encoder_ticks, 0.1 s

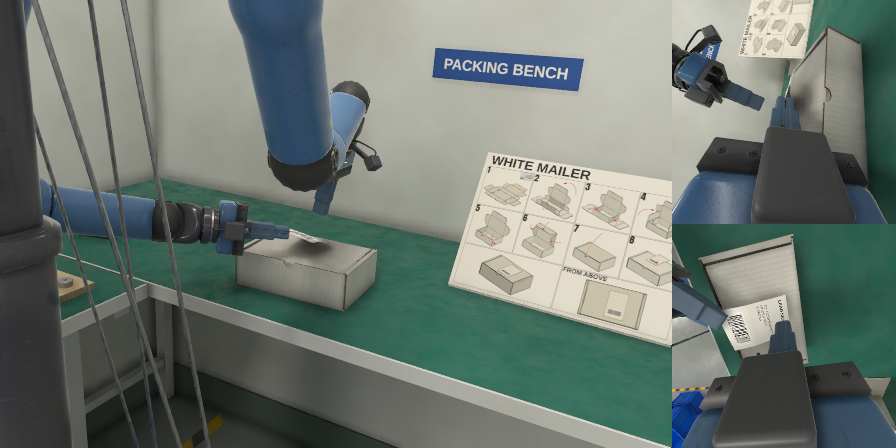R joints -21 27 78 12 -103 -75, 553 13 154, -3 21 -98, 99 15 0, 0. L joints -10 -20 93 -77 32 -11, 448 30 123, 74 -66 -12, -19 -4 -98, 0. Torso joints 765. Base. Camera -427 -645 502, 80 51 -31, 55 -83 6
1810,2355,2941,2185,880,1198,0,1929,1823,3109,1177,2415,1922,0,765,0,0,2048

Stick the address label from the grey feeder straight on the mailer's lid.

1809,2340,2921,2183,916,1192,0,1931,1831,3090,1141,2414,1975,0,765,0,0,2048
